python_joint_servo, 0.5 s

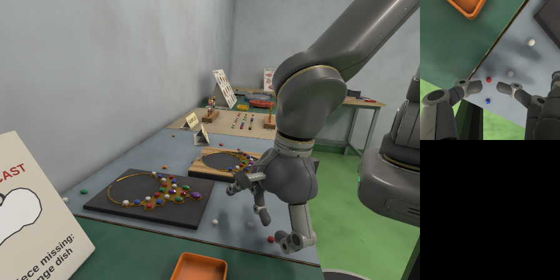R joints -82 18 -25 122 -9 49 78, 301 366 826, 7 -5 -100, 81 -58 9, 26, tips 0 -27 158, 30 124 157, 0 23 160, -30 124 157. Torso joints 624. Base. Camera 217 746 1134, 50 -80 -33, -84 -54 5
arm.servo_j([-1.426, 0.318, -0.430, 2.122, -0.159, 0.860, 1.357])
arm.gripper.move(0.026)
arm.move_thumb(0.000, -0.027, 0.158)
arm.move_index(0.030, 0.124, 0.157)
arm.move_middle(0.000, 0.023, 0.160)
arm.move_ring(-0.030, 0.124, 0.157)
torso.move(0.624)
base.move(0.000, 0.000, 0.000)

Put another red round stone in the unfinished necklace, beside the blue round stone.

arm.servo_j([-1.416, 0.355, -0.424, 2.133, -0.121, 0.809, 1.386])
arm.gripper.move(0.011)
arm.move_thumb(0.000, -0.020, 0.158)
arm.move_middle(0.000, 0.013, 0.160)
